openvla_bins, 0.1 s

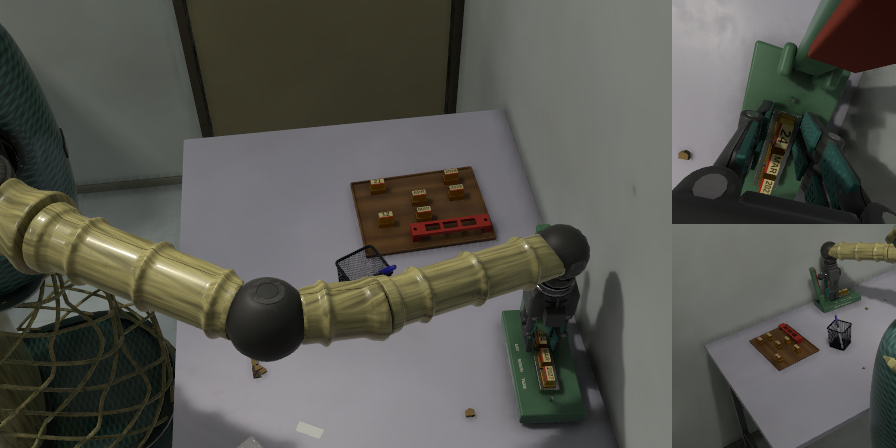R 363 195 1506, 5 66 75, 100 -5 -2, 34. Base. Camera 1340, -5 -66 -75

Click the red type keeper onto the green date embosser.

128 124 124 128 128 128 77 128 128 128
